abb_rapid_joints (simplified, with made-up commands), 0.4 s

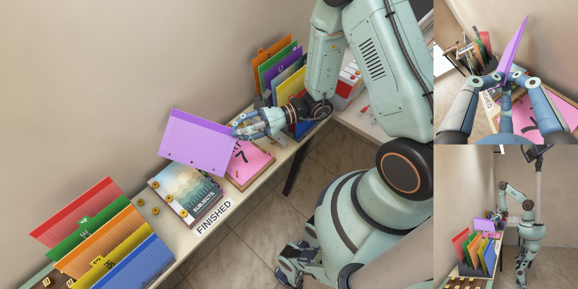R joints 22 46 139 99 84 -49, 387 105 192, 48 86 -15, 52 -42 -75, 0, tips 0 -9 146, 5 4 146, -4 4 146. Torso joints 316. Base. Camera 59 434 803, 45 -35 -82, -68 -73 -6
MoveAbsJ [21.5,45.6,138.8,98.6,84.2,-49.4], v10, fine, tool0;
g_MoveTo 0.0;
Set_thumb [0.0,-9.0,146.0];
Set_index [5.0,3.9,145.7];
Set_middle [-4.4,3.9,145.8];
Set_torso [316.5];
Set_base [0.0,0.0,0.0];

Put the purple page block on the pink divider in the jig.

MoveAbsJ [32.2,58.0,142.7,98.5,91.4,-46.9], v200, fine, tool0;
g_MoveTo 43.8;
Set_thumb [0.0,23.0,122.1];
Set_index [-29.2,-16.9,108.7];
Set_middle [29.9,-17.2,108.0];
Set_base [0.1,0.0,0.0];
